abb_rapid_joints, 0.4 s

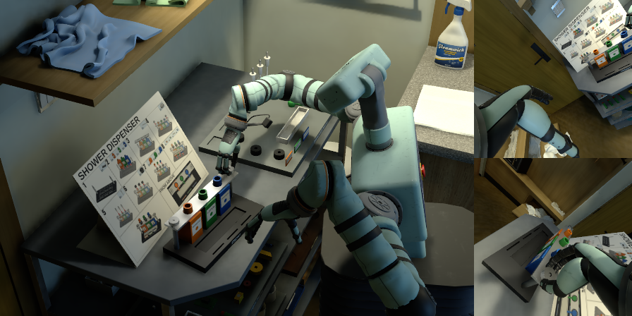R joints 77 56 -40 118 110 -91 38, 474 -71 123, 0 -1 -100, 45 90 -1, 18, tips 13 24 104, 20 54 104, 5 55 104. L joints 130 132 -62 128 156 -120 72, 301 383 315, 0 0 -100, -100 0 0, 81, tips 13 10 103, 18 -89 104, 3 -90 105. Torso joints 159. Base. Camera 203 1411 1329, 13 -78 -61, -99 -15 -2
T_ROB_R: MoveAbsJ [77.1,55.9,-39.8,118.1,110.2,-90.5,38.1], vmax, fine, tool0;
T_ROB_R: g_MoveTo 17.9;
T_ROB_R: Set_thumb [13.0,24.4,103.5];
T_ROB_R: Set_index [20.1,54.4,104.4];
T_ROB_R: Set_middle [4.9,55.4,104.0];
T_ROB_L: MoveAbsJ [129.9,131.6,-61.9,128.0,155.9,-119.9,72.2], vmax, fine, tool0;
T_ROB_L: g_MoveTo 80.6;
T_ROB_L: Set_thumb [12.7,10.3,103.3];
T_ROB_L: Set_index [17.8,-89.0,104.3];
T_ROB_L: Set_middle [3.4,-89.5,105.2];
Set_torso [158.9];
Set_base [0.0,0.0,0.0];

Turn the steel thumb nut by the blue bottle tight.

T_ROB_R: MoveAbsJ [94.1,56.7,-59.2,127.3,98.1,-108.2,111.4], vmax, fine, tool0;
T_ROB_R: g_MoveTo 3.5;
T_ROB_R: Set_thumb [13.9,30.3,101.7];
T_ROB_R: Set_index [19.1,51.5,103.8];
T_ROB_R: Set_middle [4.8,52.5,103.2];
T_ROB_L: MoveAbsJ [129.9,131.4,-62.1,128.0,155.7,-119.8,72.1], vmax, fine, tool0;
